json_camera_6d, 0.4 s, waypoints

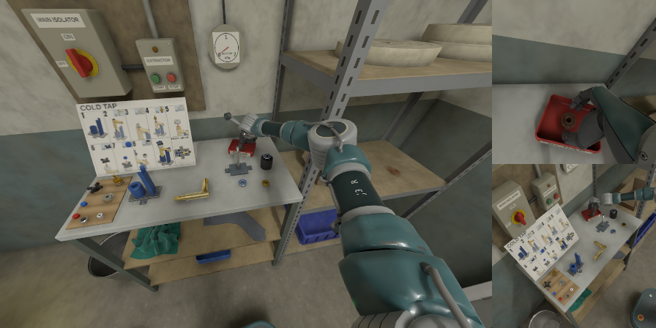R -21 -99 836, -32 62 72, 37 -62 69, 49, tips 15 15 125, 24 77 126, 6 80 125, -10 40 61, -22 40 55. Camera 524, 0 -74 -67
{"arm": {"position": [-0.021, -0.099, 0.836], "rotation": [-0.874, -0.485, 0.029, 0.366, -0.620, 0.694], "gripper": 0.049, "thumb": [0.015, 0.015, 0.125], "index": [0.024, 0.077, 0.126], "middle": [0.006, 0.080, 0.125], "ring": [-0.010, 0.040, 0.061], "little": [-0.022, 0.040, 0.055]}}

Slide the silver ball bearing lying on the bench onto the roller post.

{"arm": {"position": [-0.019, -0.136, 0.714], "rotation": [-0.936, -0.348, 0.055, 0.282, -0.646, 0.710], "gripper": 0.049, "thumb": [0.015, 0.015, 0.125], "index": [0.024, 0.078, 0.125], "middle": [0.006, 0.080, 0.125], "ring": [-0.010, 0.040, 0.065], "little": [-0.022, 0.040, 0.059]}}
